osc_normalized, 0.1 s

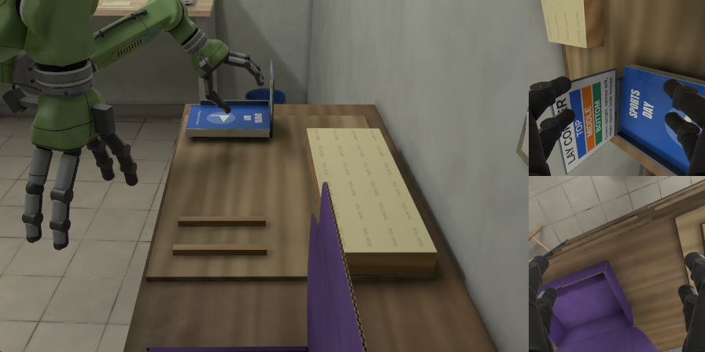R 568 -106 266, 0 0 -100, 0 100 0, 126, tips 18 -74 147, 18 74 147, -18 74 147, -18 -74 147. L 492 592 143, 62 25 -74, -69 -27 -67, 88, tips 19 52 147, 18 -52 147, -18 -52 147, -18 60 145. Base. Camera 969 -574 644, -29 81 -50, 94 34 2

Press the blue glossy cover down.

[0.000, 0.000, 0.000, 0.000, 0.000, 0.000, -1.00, 0.000, 0.000, 0.000, 0.000, 0.000, 0.000, 0.000, 0.000, 0.000, 0.000, 0.000, 0.000, 0.014, -0.108, 0.074, -0.025, 0.062, 0.002, -0.42, 0.000, 0.000, 0.000, 0.000, 0.000, 0.000, 0.000, 0.000, 0.000, 0.000, 0.000, 0.000, 0.000, 0.000, 0.000]
